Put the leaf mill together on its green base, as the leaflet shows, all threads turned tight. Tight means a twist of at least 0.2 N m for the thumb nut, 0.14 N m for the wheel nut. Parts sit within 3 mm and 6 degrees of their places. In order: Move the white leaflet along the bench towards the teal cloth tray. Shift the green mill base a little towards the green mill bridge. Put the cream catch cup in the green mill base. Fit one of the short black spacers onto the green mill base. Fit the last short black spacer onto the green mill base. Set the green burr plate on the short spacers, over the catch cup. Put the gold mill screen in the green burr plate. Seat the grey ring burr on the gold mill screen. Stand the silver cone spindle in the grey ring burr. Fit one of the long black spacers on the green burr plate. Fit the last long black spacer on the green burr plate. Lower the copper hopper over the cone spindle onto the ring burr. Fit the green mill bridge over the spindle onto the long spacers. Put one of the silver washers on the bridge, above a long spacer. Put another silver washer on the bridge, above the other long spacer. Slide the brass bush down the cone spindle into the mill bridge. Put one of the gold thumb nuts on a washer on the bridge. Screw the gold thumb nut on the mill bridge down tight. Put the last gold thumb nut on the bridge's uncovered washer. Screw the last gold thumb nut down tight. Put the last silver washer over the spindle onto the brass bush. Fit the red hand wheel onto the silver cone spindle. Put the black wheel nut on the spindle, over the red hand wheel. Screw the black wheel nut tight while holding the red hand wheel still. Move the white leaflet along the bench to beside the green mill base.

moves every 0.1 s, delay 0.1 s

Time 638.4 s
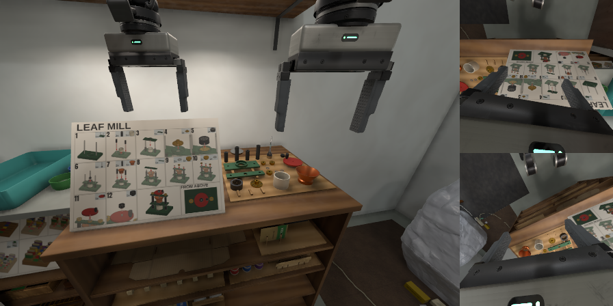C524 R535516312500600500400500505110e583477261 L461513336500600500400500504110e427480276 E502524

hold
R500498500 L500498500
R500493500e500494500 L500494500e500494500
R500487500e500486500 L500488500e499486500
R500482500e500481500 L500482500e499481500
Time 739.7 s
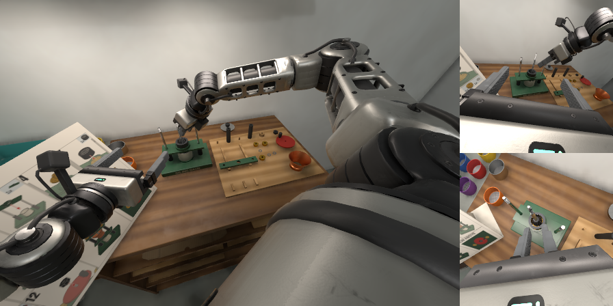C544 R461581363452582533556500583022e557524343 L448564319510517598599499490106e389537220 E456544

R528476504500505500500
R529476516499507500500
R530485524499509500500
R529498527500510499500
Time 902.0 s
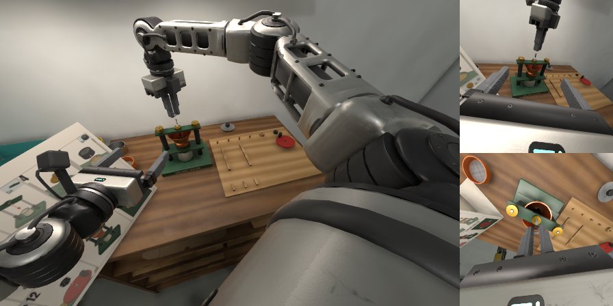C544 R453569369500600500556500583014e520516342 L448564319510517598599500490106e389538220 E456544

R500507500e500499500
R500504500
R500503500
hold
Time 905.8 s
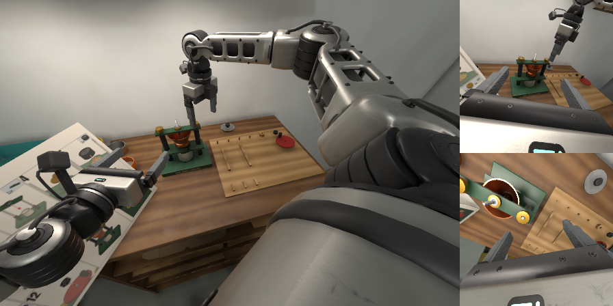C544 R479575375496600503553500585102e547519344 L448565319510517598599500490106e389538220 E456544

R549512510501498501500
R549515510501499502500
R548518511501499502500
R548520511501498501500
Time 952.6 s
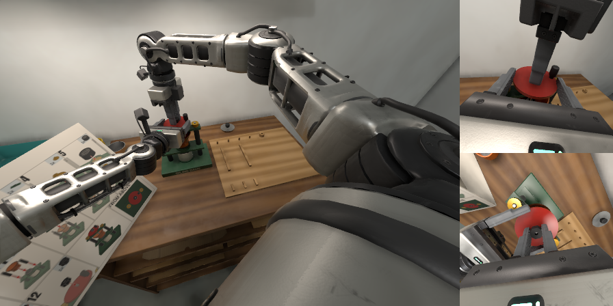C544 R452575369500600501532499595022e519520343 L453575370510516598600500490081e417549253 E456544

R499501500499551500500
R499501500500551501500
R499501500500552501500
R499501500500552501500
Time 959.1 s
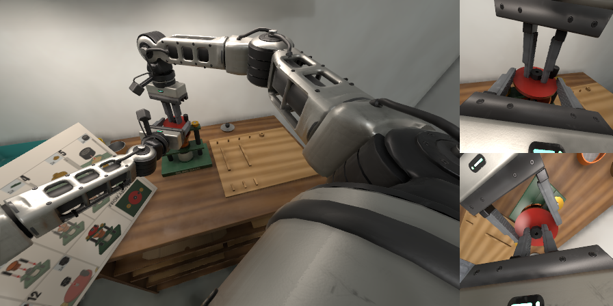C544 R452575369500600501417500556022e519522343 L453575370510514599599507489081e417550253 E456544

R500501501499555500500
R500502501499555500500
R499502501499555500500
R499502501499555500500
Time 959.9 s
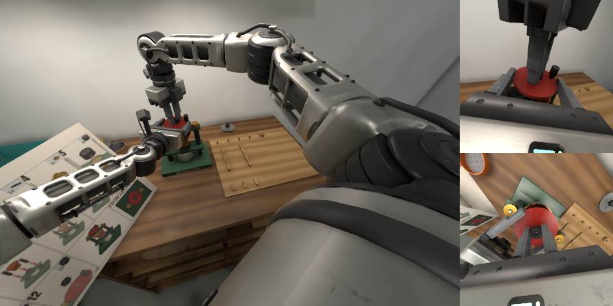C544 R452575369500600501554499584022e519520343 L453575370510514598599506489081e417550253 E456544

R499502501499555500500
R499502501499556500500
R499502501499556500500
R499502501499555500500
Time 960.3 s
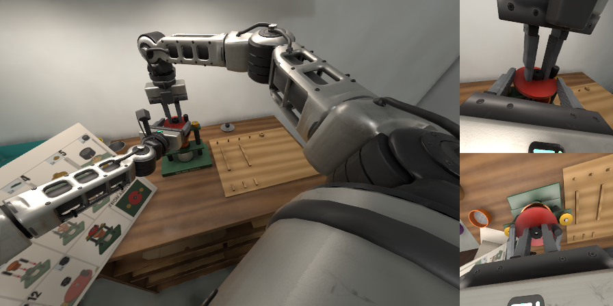C544 R452575369500600500599500516022e519520343 L453575370511514598599506488081e416550253 E456544

R499502501499555500500
R498502501499554500500
R498502501499545500500e498496499
R498502501499534500500
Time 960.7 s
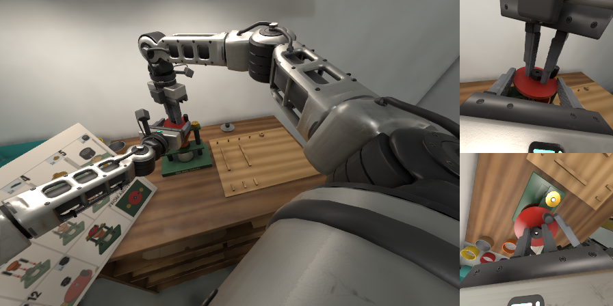C544 R452575369500600500578500437022e520518343 L453575370511514598599505488081e416550253 E456544

R498502501500519500500
hold
hold
R498502501499502500500 L499513501
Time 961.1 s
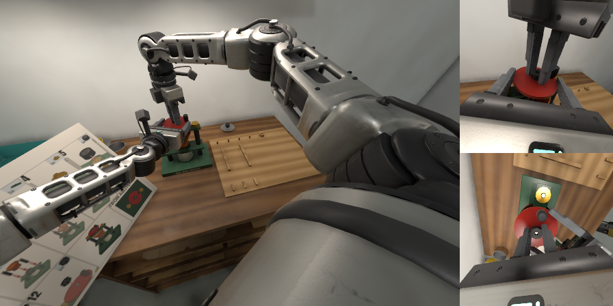C544 R452575369500600501567501425022e520518343 L453575370511514598599506488081e416550253 E456544

L499512501496499501500
L499510501496499500500
L499509501497498499500
L499507501497498499500
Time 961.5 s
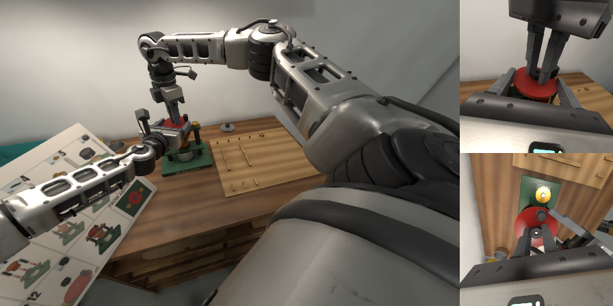C544 R452575369500600500566500425022e519518342 L453575370511515598599505489081e416549253 E456544

R499502501500500500510 L499505501497499498500
R499502501500500500506 L499504501
R499500501 L499502500498499498500
R500493501 L500501500
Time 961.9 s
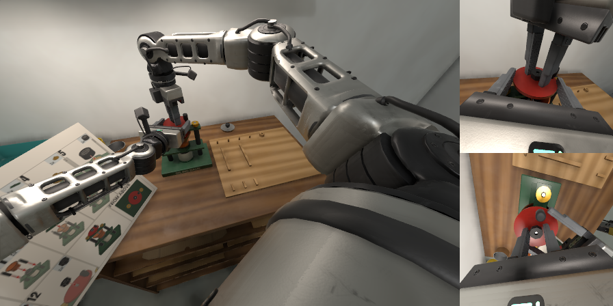C544 R452575369500600500565500424028e519518342 L453575370510517598599502490081e417548253 E456544

R501485500 L500501500500500499500
R504478498500498500500
R509474495500496500500 L499500500500500499527
R519475490500493500500 L500500500499500500500
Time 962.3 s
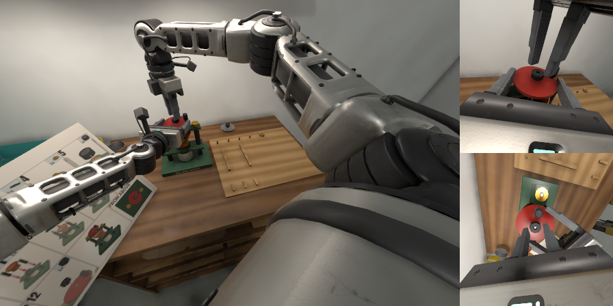C544 R454566367500600500568500426028e522514342 L453575370510517598600500490081e417548253 E456544

R529479484500490500500
R538483479500486500500 L501500500
R543486476499484500500
R545487475499483499500
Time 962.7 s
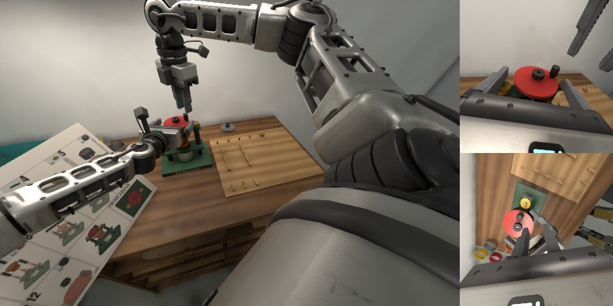C544 R467559360499600500579501439028e535511343 L453575370510517598600500490108e416547253 E456544

R544487476500484499500 L500500499
R536490480500487500500e535500494 L499498493
R525493485499490500500 L498495486
R513497492 L497491477
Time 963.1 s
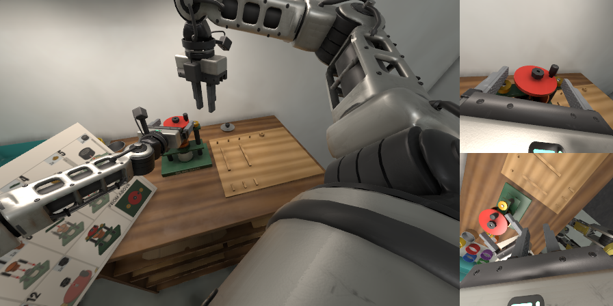C544 R485553350499600501591501458028e556511341 L452574366510517598600500490108e413546251 E456544

L497489469
L496487466
R500500500 L497487465
L497487466
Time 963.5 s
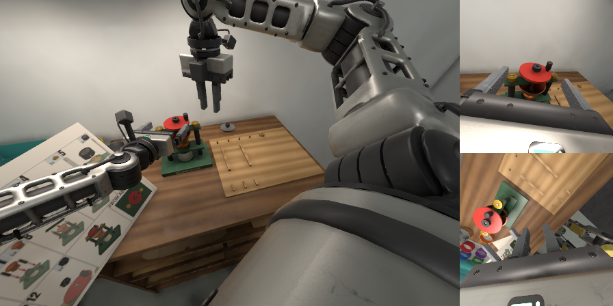C544 R486553350500600500591500459028e557512341 L451569354510517598600500490108e405542245 E456544

L497488467
L497490474
L498493483
L499497492
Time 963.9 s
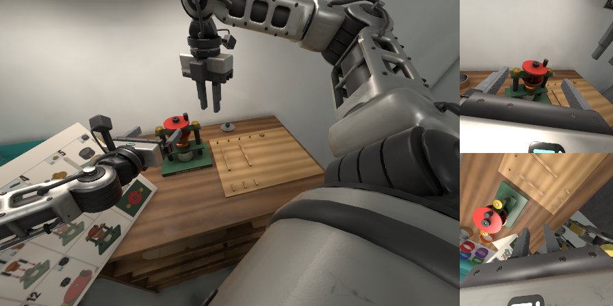C544 R486553350500600500591500459028e557512341 L450564340510517598600500490108e397537235 E456544

hold
L500500500
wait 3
R500500499
R500499499
hold
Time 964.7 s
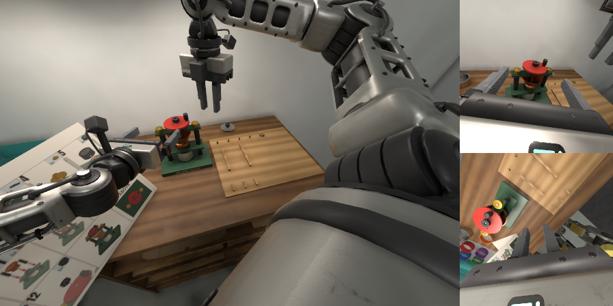C544 R486553349500600500591500459028e557512340 L450564340510517598600500490108e396537235 E456544

hold
hold
B500500497
B500500489
B500500478
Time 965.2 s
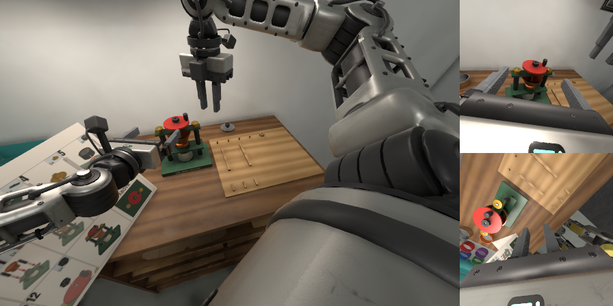C544 R486553349500600500591500459028e557512341 L450564340510517598600500490108e396537235 E456544

R501500500 B500500467
L501500500 B500500457
R501500500 B500500447
L501500501 B500500439
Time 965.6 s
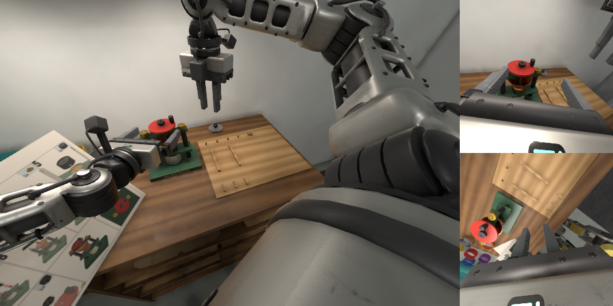C544 R487553349500600500591500459028e560512339 L450564340510517598600500490108e397537237 E456544

R501500500 L501500501 B500500433
R501500500 B500500429
B500500425
B500500423
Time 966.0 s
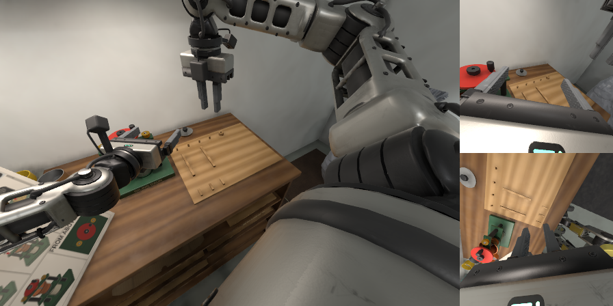C544 R487553349500600500591500459028e557512340 L450564340510517598600500490108e397537235 E456544

B500500424
B500500426
R500500500 B500500430
B500500435
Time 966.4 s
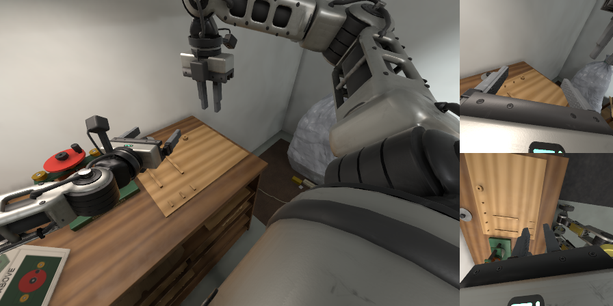C544 R487553349499600500591500459028e557512340 L450564340510517598600500490108e397537235 E456544

B500500442
B500500450
R499500500 B500500460
B500500471
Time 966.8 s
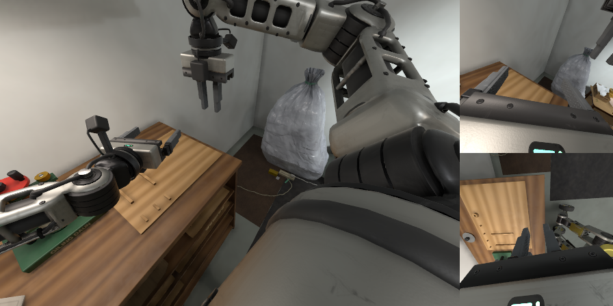C544 R487553349499600500591500459028e557512340 L450564340510517598600500490108e396537235 E456544

L499500499 B500500482
R499500499 B500500492
L499500499
R499500500
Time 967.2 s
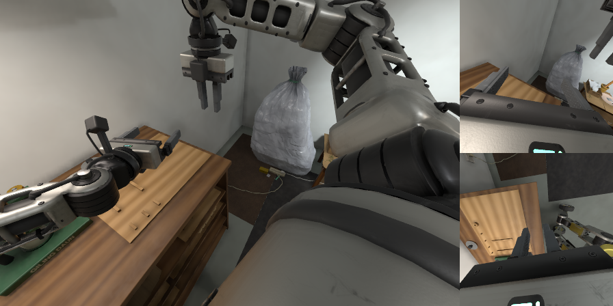C544 R487553349499600500591500459028e557512340 L450564340510517598600500490108e396537235 E456544

hold
hold
hold
E507500
E526499
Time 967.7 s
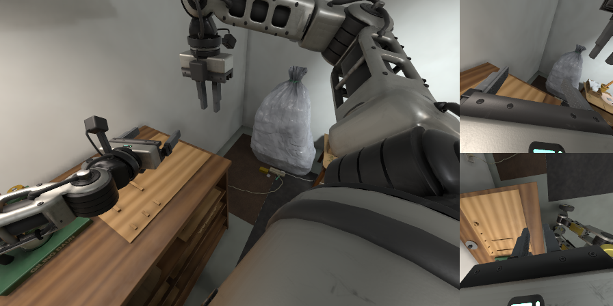C544 R486553349500600500591500459028e557512340 L450564340510517598600500490108e396537235 E456544

E555499
E587498
E615497
E637496
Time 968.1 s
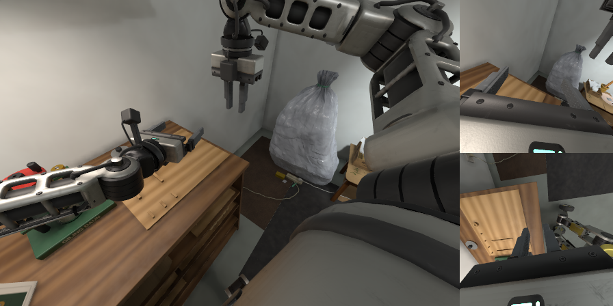C544 R510553350500600500582500442028e577512327 L472564347529517594596500471108e399537255 E467544

E649496
E652496
E644496
E627497
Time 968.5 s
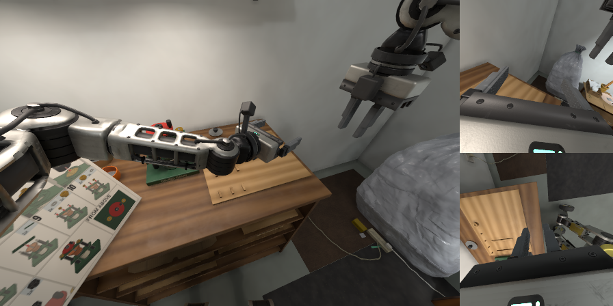C543 R578553321500600500532500405028e619512263 L545564341578517560561500421108e432538309 E503543

E601498
E569498
hold
hold
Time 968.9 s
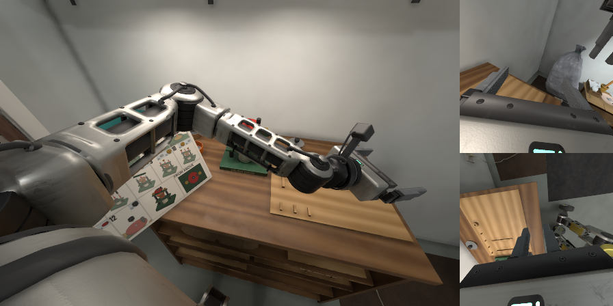C542 R611553274500600500484500401028e621512203 L592565307597517516516500401108e477538331 E531542

hold
hold
hold
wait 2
L495495504500503499460
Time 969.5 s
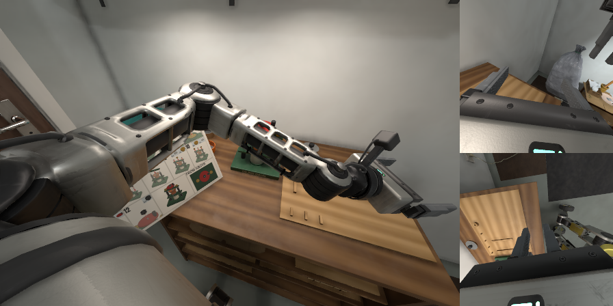C542 R613553268500600500479500402028e619512197 L596565301598517511511500401108e482538332 E534542

L489489508501506498460
L481484511501509497460
L475480513501511497472
L470477515501512497500
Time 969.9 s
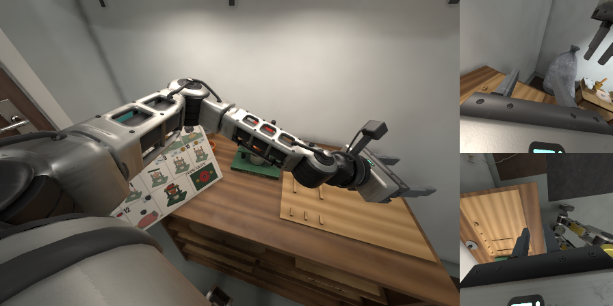C542 R613553268500600500479500402028e619512197 L591561304599515503503501400059e474536335 E534542

L466475516501512497500
L462474517501511498500
L461475517500510498500
L461476518499509499500
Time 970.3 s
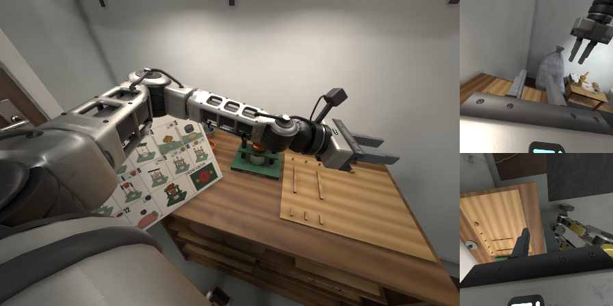C542 R613553268500600500479500402028e619512197 L576550311598511486486502401040e453533338 E534542

L460476519499507499500
L460475521498506499500
L460477522497505500500
L460478523497503500500
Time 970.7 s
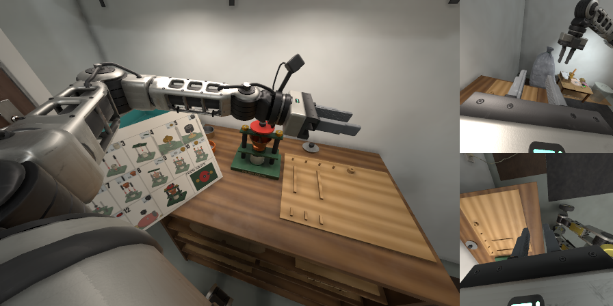C542 R613553268500600500479500402028e619512197 L559539320596509475475501403040e434531334 E534542

L459479523497502500500
L458479522497501501500
L458481521497501502500
L458482521497500502500
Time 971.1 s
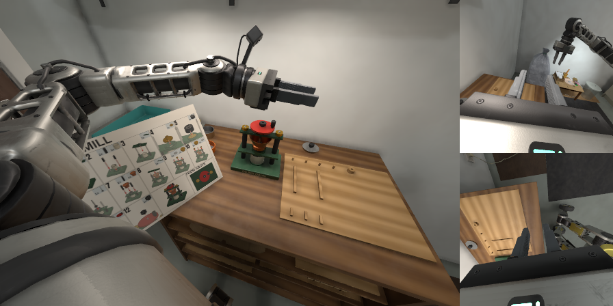C542 R613553268500600500479500402028e619512197 L540530330595509471471497404040e418529328 E534542

L456483520497499502500
L455485519497499503500
L454488518497498505500
L453490516496497506500
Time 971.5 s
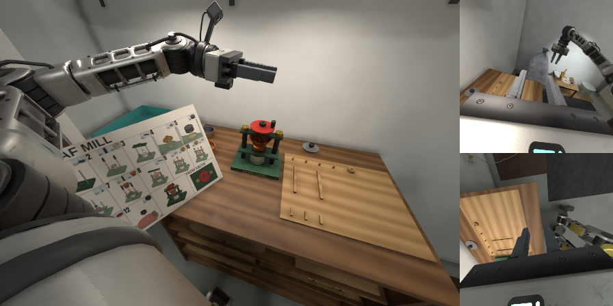C542 R613553268500600500479500402028e619512197 L520522338595511472472492404040e406528319 E534542

L452493514496497507500
L452496512496496508500
L453500511496495509500
L454503510496494510500
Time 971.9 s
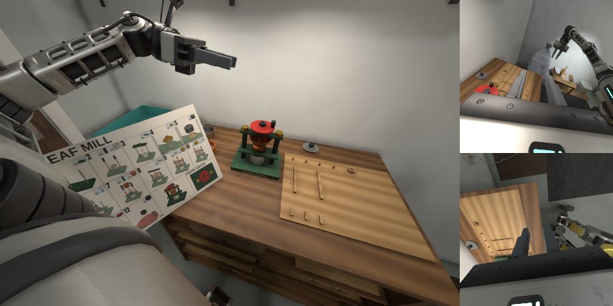C542 R613553268500600500479500402028e619512197 L499519344595520476479483404040e397529310 E534542

L455507509496494511500
Re500499500 L457510507495493512500e490507485
L458512506494493512500
L460514505494493511500
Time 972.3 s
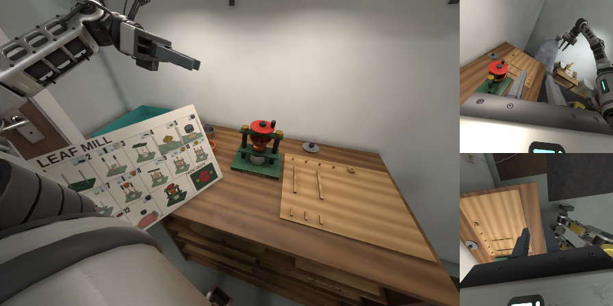C542 R613553268500600500479500402028e619512197 L479522348593534483492474404040e391531302 E534542

L461516504494492512500
L462517502493492512500
L463518501492492512500
L464519500493491512500
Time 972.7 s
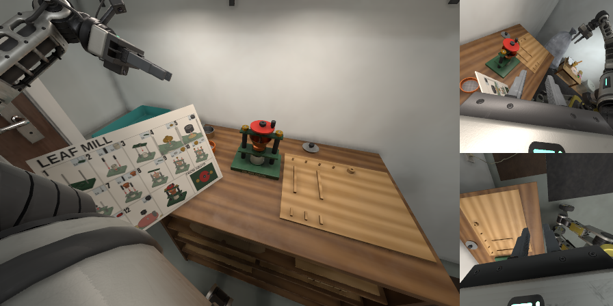C542 R613553268500600500479500402028e619512197 L461529350587548490509465407040e388533295 E534542

L465520499493491511500
L465519497492491511500
L466520496491491511500e496505488
L466520495491491510500
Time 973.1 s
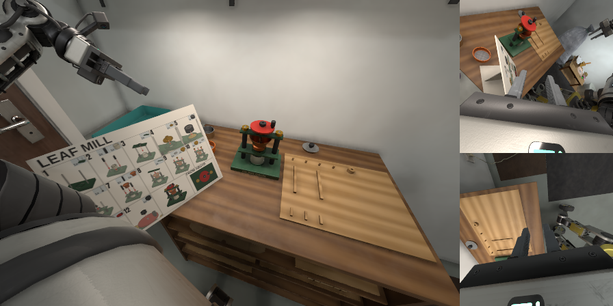C542 R613553268500600500479500402028e619512197 L445537349579561495528457414040e385534289 E534542

L467520494491491510500
L469519493491492510500
L472517493492492508500
L476514493493493507500
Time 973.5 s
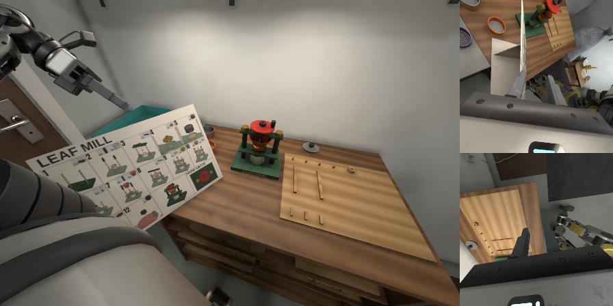C542 R613553268500600500479500402028e619512197 L431546347569572496546452426040e383535283 E534542

L480512493494494506500
L485509494495496505500
L490506496497497503500
L495503498
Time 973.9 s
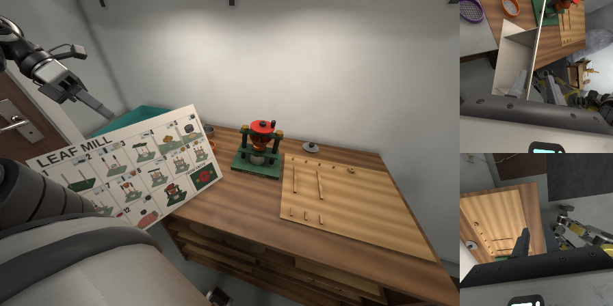C542 R613553268500600500479500402028e619512197 L421551343563578495558450436040e382534278 E534542

L498501499499500501500
hold
L501500500500500500500
hold
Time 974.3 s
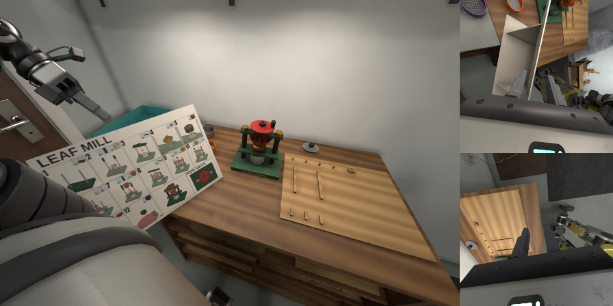C542 R613553268500600500479500402028e619512197 L420552343562578495559450437040e382534278 E534542

L501501500
L503504500
L506508500
L510514499
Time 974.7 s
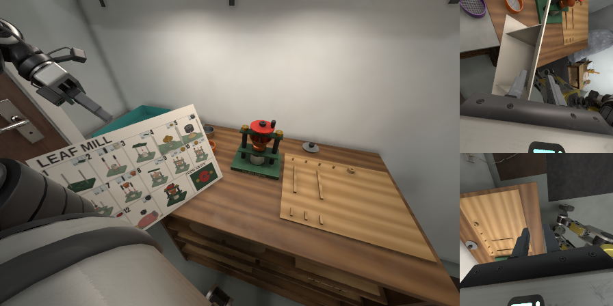C542 R613553268500600500479500402028e619512197 L421553343562578495558450436040e382534278 E534542

L513519499
L514521499e500505498
L514520499
L512517499
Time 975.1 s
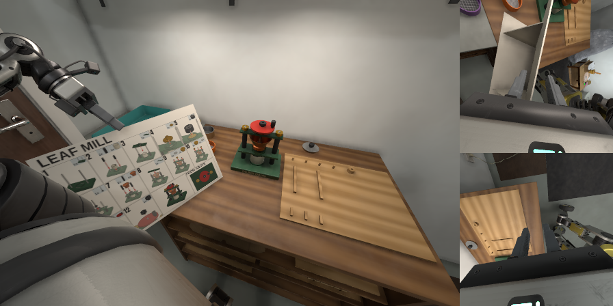C542 R613553268500600500479500402028e619512197 L426561343562578495558449437040e382535276 E534542

L510514499
L507510499500501500500
L504506499
L502502500
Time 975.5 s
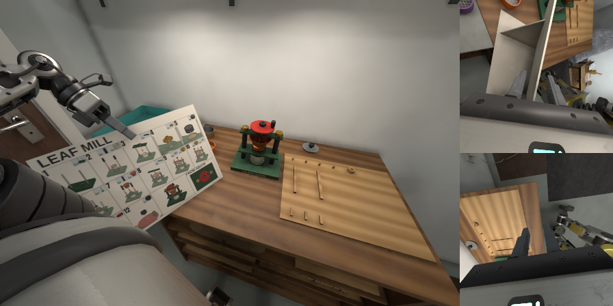C542 R613554268500600500479500402028e619512197 L431567342562578494558449436040e382536276 E534542

hold
hold
L500500500500500500460
hold
hold
